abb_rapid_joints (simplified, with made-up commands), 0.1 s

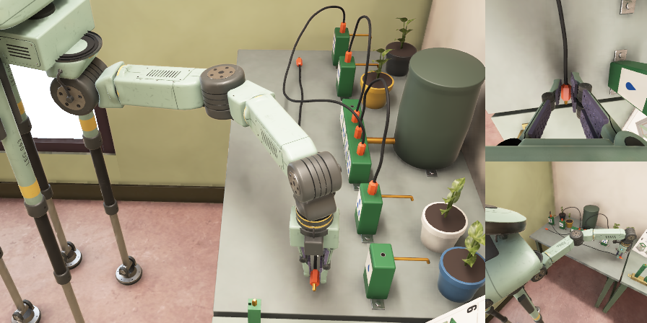R joints -6 99 85 56 91 98 -151, 851 -243 49, 8 5 -100, 98 19 8, 16. Torso joints 559. Base. Camera 939 -894 905, -25 70 -67, 95 33 -1
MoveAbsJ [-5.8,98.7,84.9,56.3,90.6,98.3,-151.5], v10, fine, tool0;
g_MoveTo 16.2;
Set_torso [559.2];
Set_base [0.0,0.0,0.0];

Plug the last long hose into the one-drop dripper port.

MoveAbsJ [-3.0,101.9,88.2,55.4,94.3,99.8,-145.8], v150, fine, tool0;
g_MoveTo 0.2;
